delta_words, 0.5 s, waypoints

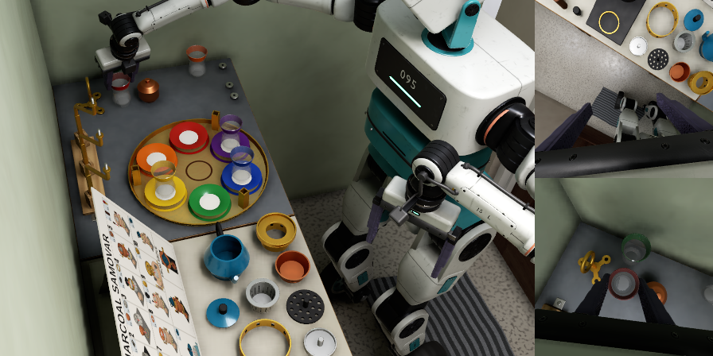R -331 1270 1398, -21 92 33, 85 0 53, 55. L 318 1094 750, 0 100 0, -83 0 55, 128. Base. Camera 1352, 4 76 65, 100 -5 0

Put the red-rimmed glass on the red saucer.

R right 2 up 14 near 1 tipaway 0 close 6 B500500500
